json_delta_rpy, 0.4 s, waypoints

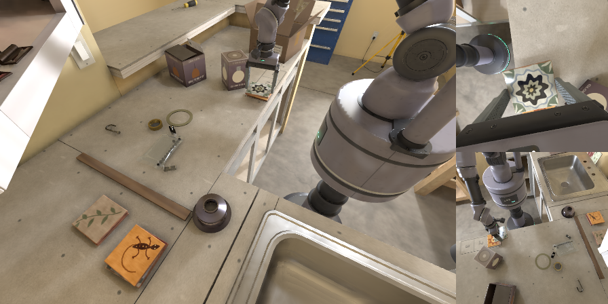R 459 -106 991, 0 1 -100, 99 15 0, 101. Camera 218 650 1472, 30 -58 -76, -88 -47 0

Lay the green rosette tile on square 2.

{"arm": {"position": {"x": 10.7, "y": -146.8, "z": -8.0}, "rotation": {"roll": -0.5, "pitch": 0.0, "yaw": -8.6}, "grip": 0.83}}
